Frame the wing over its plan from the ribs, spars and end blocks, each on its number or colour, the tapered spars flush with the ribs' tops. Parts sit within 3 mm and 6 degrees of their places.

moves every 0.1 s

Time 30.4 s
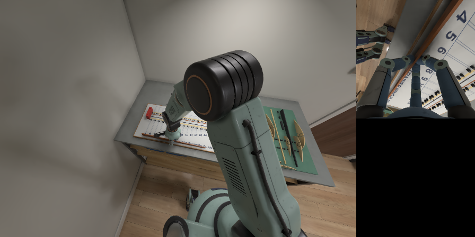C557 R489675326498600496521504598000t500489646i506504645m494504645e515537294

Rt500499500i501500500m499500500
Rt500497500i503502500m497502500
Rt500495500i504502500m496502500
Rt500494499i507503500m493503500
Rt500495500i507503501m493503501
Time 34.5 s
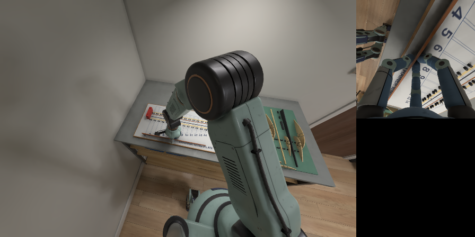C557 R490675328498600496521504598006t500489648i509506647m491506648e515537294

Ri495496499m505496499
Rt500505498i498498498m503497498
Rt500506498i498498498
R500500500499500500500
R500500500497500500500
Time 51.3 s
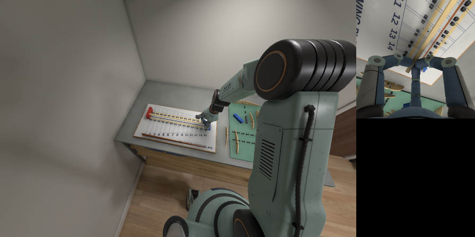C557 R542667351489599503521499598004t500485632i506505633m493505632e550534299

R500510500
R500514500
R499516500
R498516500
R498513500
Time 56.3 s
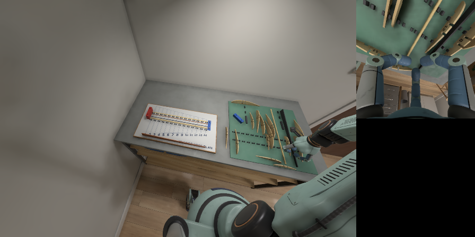C557 R658666302511599498597489479019t500482633i515509632m485509632e605536274

R500509500
R500518500
R500524501
R500525501
R500521500500500500500
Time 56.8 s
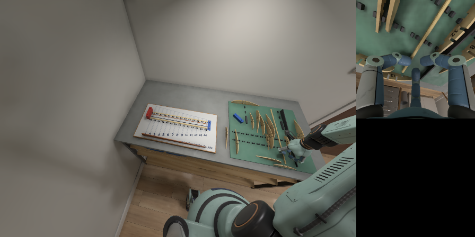C557 R658677302511599498597489479019t500482633i515509632m485509632e608542277

R500517499
R500514500
R500512500
R500508500
Rt500504501i496498500m504497500
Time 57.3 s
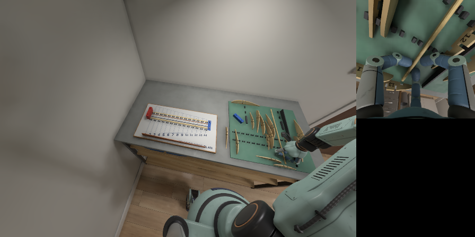C557 R658682302511599498597489479018t500484631i515509632m485509632e611547279

hold
Ri496497500m504497500
Rt500503501i496497500m504497500
Ri496497500m504497500
Rt500498501i496497500m499500500
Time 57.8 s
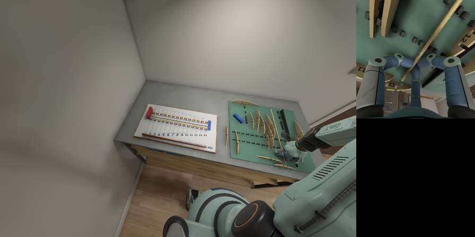C557 R658682302510599498597489479008t500487632i510506633m490506633e611547279

Ri496497500m499501500
Ri495497500m499501500
hold
Ri499500500m501500500
Rt500501500i497499498m503498498
Rt500502500i496498497m505497497
Rt500502500
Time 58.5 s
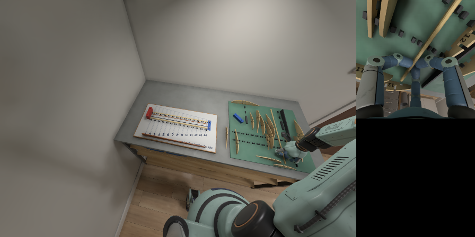C557 R658682302511599498597489479005t500485630i506504632m492505631e611547279

Rt500502500
hold
hold
R501495499
R501486499
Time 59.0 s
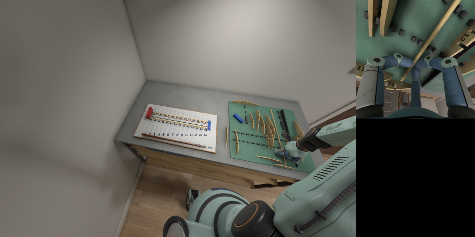C557 R658681302511599498597489479004t500486631i506504632m492505631e611546278

R500477500
R499474500
R500477500t500503499i496497497
R500484500
R500491500
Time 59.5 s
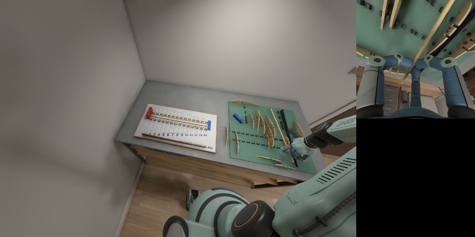C557 R658670302511599498597489479004t500486631i505504632m492505631e606539275

R500496500
hold
hold
hold
R500489500
R500478500
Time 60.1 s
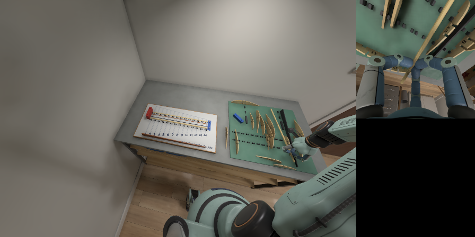C557 R657668302511599498597489479004t500486631i505504632m492505631e605537274

R500470500
R500467500
R499464500
R496465500500498501500
R479471499500491501500
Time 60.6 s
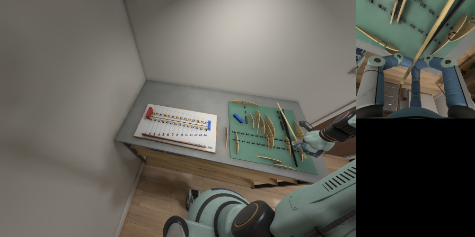C557 R657649302511599498597489480004t500486631i505504632m492505631e597527269

R459479499501484501500
R444489501502479502500
R437498502502476502500
R436503506501474502500
R435504509501474503500
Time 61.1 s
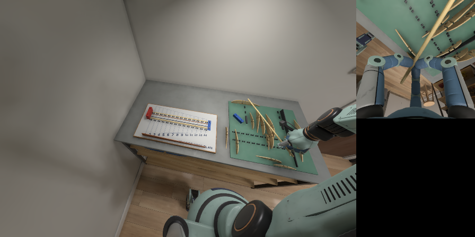C557 R628644304508600505598491519004t500486631i505504632m492505631e580516264

R435504512501475504500
R437503514501476503500
R438502517501477503500
R437503519501478504500
R437503520501478504500
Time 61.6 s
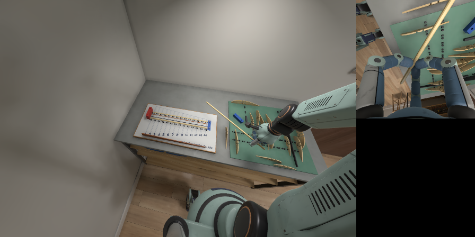C557 R593646312501600508580495560004t500486631i505504632m492505631e566512265

R438503521501478503500
R438502522500479503500
R438502523500480504500
R439502524500481504500
R438503524500481503500
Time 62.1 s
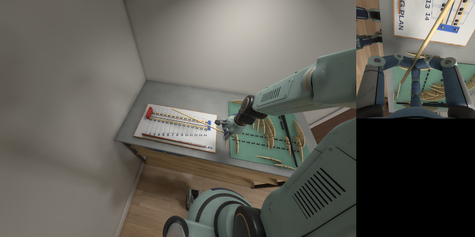C557 R559647324493600507552498586004t500486631i505504632m492505631e555513271

R439503524500481503500
R441504522499483503500
R451510519500486503500
R465517514500490502500
R481521508500495502500
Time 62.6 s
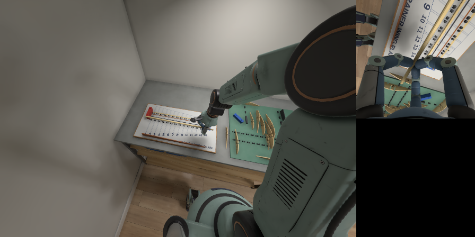C557 R532651335489599503525500597004t500486631i505504632m492505631e545519282

R494522503
R500522501
R500522500
R500522500
R500522500
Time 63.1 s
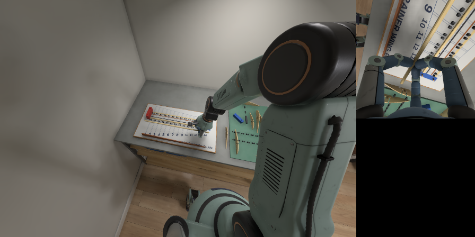C557 R530663335488599503524500597004t500486631i505504632m492505631e544526291

R500521500
R500521500
R500522500
R500521500
R500519500
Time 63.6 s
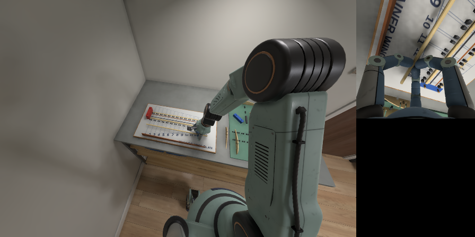C557 R530675336488599503524500597004t500486631i505504632m492505631e543534299

R500516500
R500509500
R500503500
hold
hold
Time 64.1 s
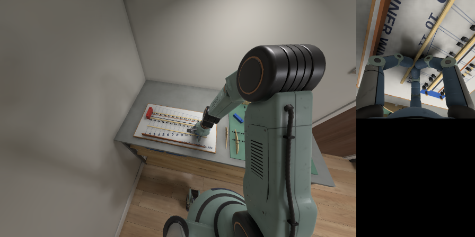C557 R530680336488599503524500597004t500486631i505504632m492505631e543537302

Rt500501500i498498499
Rt500501500i499500500m501500500
Rt500498500i502501500m498501500
Rt500496500i504502500m496502500
Rt500495500m496502500
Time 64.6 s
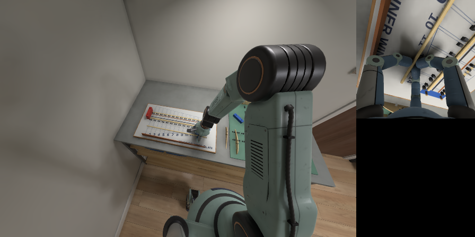C557 R530680336488599503524500597009t500483632i508506632m490506631e543537302

Rt500497500i505503500m496502500
Rt500501500i506503500
hold
Rm498501501
hold
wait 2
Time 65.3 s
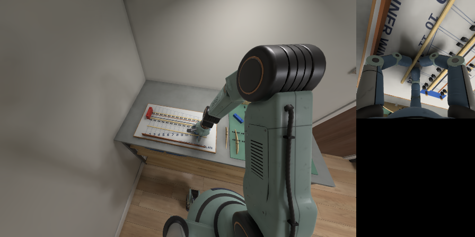C557 R530680336488599503524500597016t500483632i514509632m487508631e543537302

R500496501501500499500m498501501
R501491502502500498500
R501491503503500497500
R501494505503500497500
R501497504502500497500t500500501i501500500
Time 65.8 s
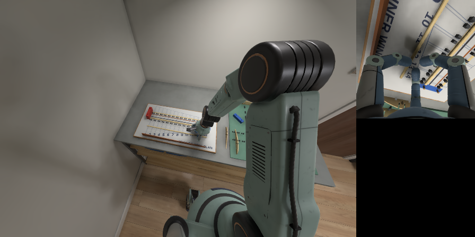C557 R531676337491599507524495597017t500483632i514509632m486509632e542534299

R500499502502500497500m499500501
R500501500503500497500
R500500500503500497500
R500500500503500497500
R500500499503500497500t500499500
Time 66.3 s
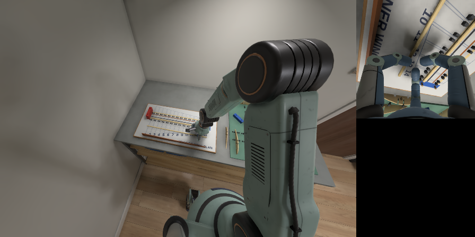C557 R531676338497599512524489597018t500483633i515509632m485509633e540533298

R500500499503500497500
R500500501503500497500
R501500503503500497500
R501501505502500497500
R501501505502500497500
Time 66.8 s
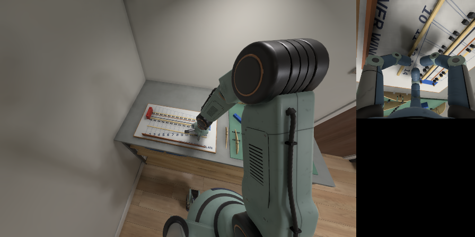C557 R531676339502599517523483596019t500482633i515509632m485509633e538533298

R501501503503500497500
R500502502
R499503501
hold
hold
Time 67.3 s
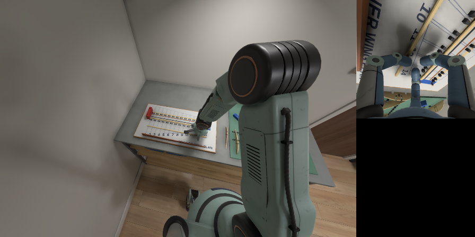C557 R531677339505598519522480595018t500484631i515509632m485509633e536534299

R500501500
R500501499t500498502
R500501499
R500501498t500497503
R500501498
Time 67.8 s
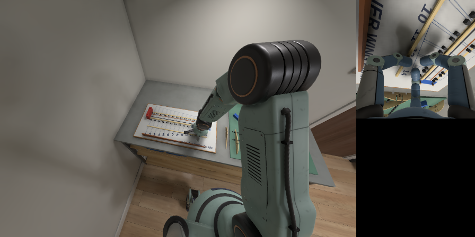C557 R531677339505598519522480595017t500485631i515509632m485509633e536534298

R500501498t500496504
R500501498
R500501499t500495504
R500501499
R500501499t500494504
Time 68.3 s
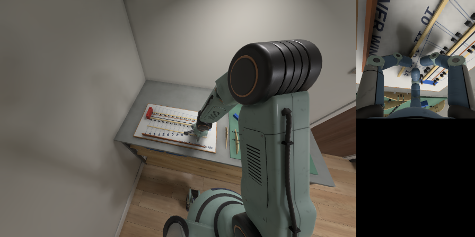C557 R531677338505598519522481595018t500484631i515509632m485509633e536534298

R500501499t500495504
R500501499t500495505
Rt500495505
R500501501
R500497501
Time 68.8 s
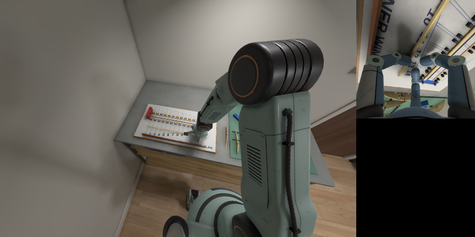C557 R531677337504598519522481595019t500482633i515509632m485509633e536533298

R500494501
R500495501
Rt500502498
Rt500504496
hold
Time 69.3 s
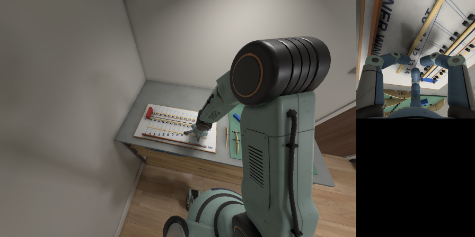C557 R531675337505598519522480595020t500481634i515509632m485509633e536532296

hold
hold
hold
R500489500
R498478501
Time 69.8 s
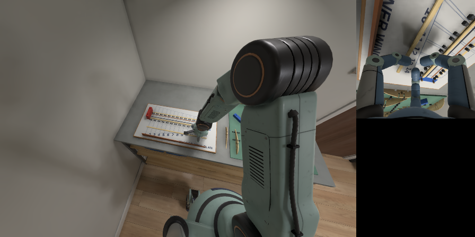C557 R531673337505598519522480595019t500482633i515509632m485509633e536531295

R487472502498500500500
R475472503496500501500
R460478505494500502500
R446487508492499502500
R441497509491499502500
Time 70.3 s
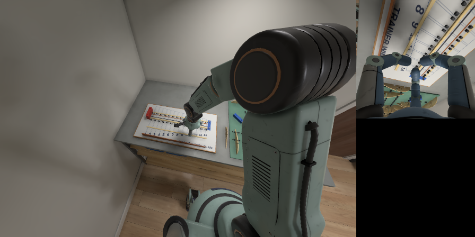C557 R514661340503599511522488597019t500482633i515509632m485509633e530526289

R444503508491500502500
R456508506493500502500
R473512504496500502500
R486510502
hold
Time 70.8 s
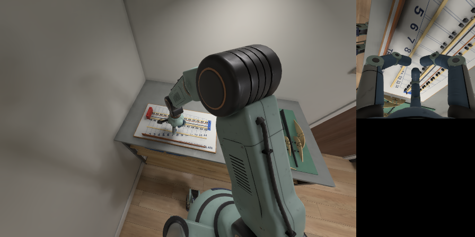C557 R494665342501600501522499598019t500482633i515509632m485509633e520535294

R500501500
hold
hold
R500508501
R500519501
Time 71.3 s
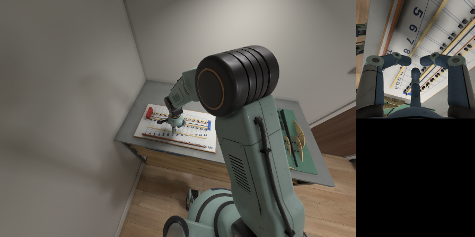C557 R494666343500600501522499597019t500482633i515509632m485509633e520536295

R501525500
R501525500
R500522500
R500519500
R500512500500500500500
